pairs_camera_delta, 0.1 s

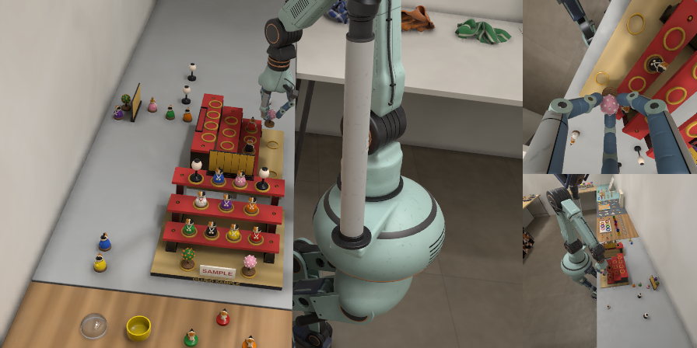R 27 -171 1694, -12 77 63, -99 -10 -6, 23, tips 0 -20 146, 17 10 146, -16 10 146. Base. Camera 1808, 11 -77 -63

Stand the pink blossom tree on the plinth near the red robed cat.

position x=+12 y=+26 z=+28 rotation rx=+0.1 ry=+2.5 rz=+0.9 grip=-15 thumb thumb_x=+0 thumb_y=+11 thumb_z=-4 index index_x=-13 index_y=-8 index_z=-7 middle middle_x=+12 middle_y=-9 middle_z=-6 | base forward=+0 left=+0 turn_left=+0.0
